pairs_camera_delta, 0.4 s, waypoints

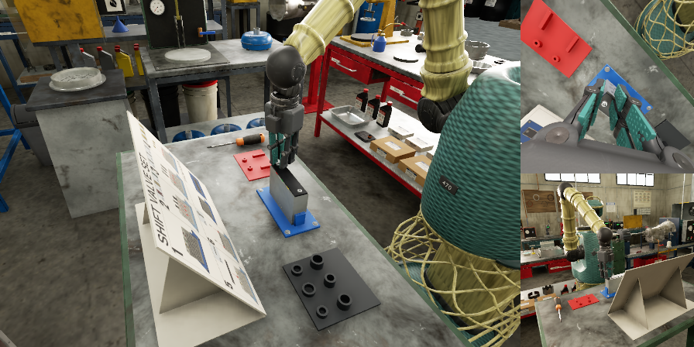R 58 -43 796, 1 80 60, 74 40 -54, 20. Camera 554, 1 -81 -59

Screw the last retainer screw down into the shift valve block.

position x=-6 y=-2 z=+2 rotation rx=+0.2 ry=-21.7 rz=-15.8
